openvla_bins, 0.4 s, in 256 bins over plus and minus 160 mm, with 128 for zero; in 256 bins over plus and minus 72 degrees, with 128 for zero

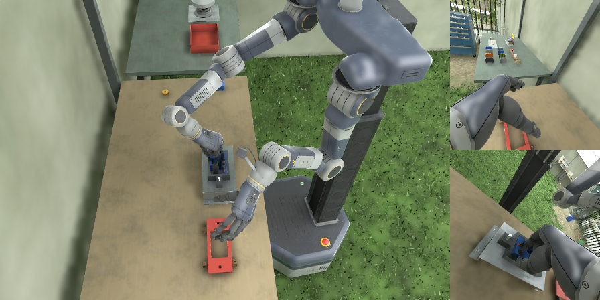R -45 14 1353, 1 67 75, 100 -4 2, 7, tips 16 31 124, 16 61 125, 6 45 62, -10 43 56, -22 42 50. L -24 188 1052, -74 44 50, -1 -75 66, 96, tips 15 12 123, 21 -106 124, 4 -106 125, -13 -107 122, -28 -104 102. Base. Camera 1154, -1 -63 -77

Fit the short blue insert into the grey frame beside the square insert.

128 127 127 128 128 128 31 129 125 128 128 132 128 128 128 128 128 128 128 128 128 128 128 128 128 128 128 128 255 128 128 128 128 128 128 128 128 128 128 128 128 128 128 128 128 128 128
